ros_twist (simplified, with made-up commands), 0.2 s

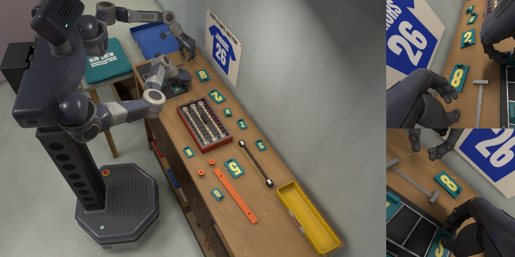R 450 303 30, 0 -1 -100, 93 36 -1, 9, tips 15 34 124, 24 58 126, 6 58 126, -10 43 56, -22 42 51. L 489 459 81, 0 -1 -100, -84 54 -1, 16, tips 15 -31 124, 24 -62 126, 7 -62 125, -10 -40 66, -21 -39 60. Base. Camera 382 -890 1243, 6 60 -80, 99 -10 0

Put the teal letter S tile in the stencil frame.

right_twist: {linear: {x: 0.002, y: -0.002, z: 0.000}, angular: {x: 0.00, y: 0.00, z: 0.00}}
right_gripper: {position: 0.019}
right_thumb: {thumb_x: 0.000, thumb_y: -0.018, thumb_z: -0.001}
right_index: {index_x: 0.000, index_y: 0.014, index_z: 0.000}
right_middle: {middle_x: -0.001, middle_y: 0.014, middle_z: 0.000}
right_ring: {ring_x: 0.000, ring_y: -0.011, ring_z: 0.022}
right_little: {little_x: 0.002, little_y: -0.008, little_z: 0.023}
left_twist: {linear: {x: 0.000, y: 0.000, z: 0.000}, angular: {x: 0.00, y: 0.00, z: 0.00}}
left_gripper: {position: 0.017}
left_thumb: {thumb_x: 0.000, thumb_y: 0.000, thumb_z: 0.000}
left_index: {index_x: 0.000, index_y: 0.000, index_z: 0.000}
left_middle: {middle_x: 0.000, middle_y: 0.000, middle_z: 0.000}
left_ring: {ring_x: 0.000, ring_y: 0.000, ring_z: 0.000}
left_little: {little_x: 0.000, little_y: 0.000, little_z: 0.000}
cmd_vel: {linear: {x: 0.000, y: 0.000}, angular: {z: 0.00}}
